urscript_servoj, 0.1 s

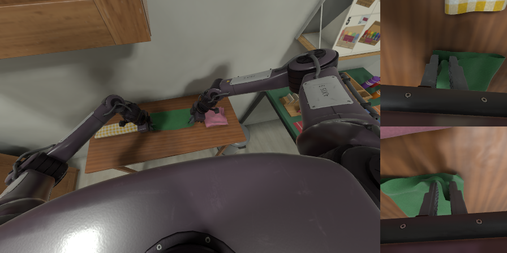R joints 82 35 -123 87 -32 8 59, 489 -97 784, 4 41 -91, -99 11 0, 16. L joints 40 36 -57 86 -71 -35 27, 493 149 785, 14 -14 -98, 99 1 14, 16. Torso joints 766. Base. Head -12 63. Camera 119 -12 1456, 44 -9 -89, -20 -98 0
servoj([1.4381, 0.6041, -2.1480, 1.5193, -0.5519, 0.1366, 1.0366]) # right
rq_move(217) # right
servoj([0.7007, 0.6357, -0.9884, 1.4937, -1.2374, -0.6113, 0.4716]) # left
rq_move(219) # left
set_torso([0.766])
set_base([0.000, 0.000, 0.0000])
set_head([-0.2011, 1.1005])

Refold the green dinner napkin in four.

servoj([1.4381, 0.6090, -2.1478, 1.5298, -0.5513, 0.1295, 1.0373]) # right
servoj([0.7157, 0.6189, -0.9858, 1.4666, -1.2778, -0.5980, 0.4865]) # left
set_base([0.000, 0.000, 0.0001])
